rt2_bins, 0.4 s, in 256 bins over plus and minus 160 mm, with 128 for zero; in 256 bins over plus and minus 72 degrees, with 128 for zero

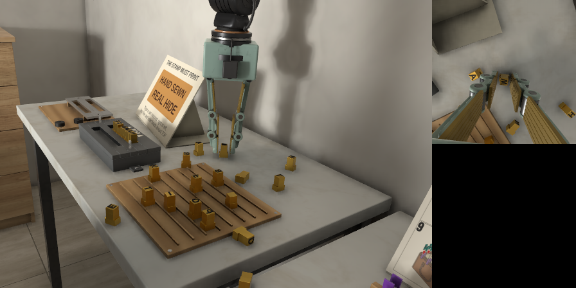R 985 191 30, 0 0 -100, 82 -58 0, 28. Camera 450 -512 369, 55 75 -36, 82 -57 6

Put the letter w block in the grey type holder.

0 128 128 128 128 128 128 255
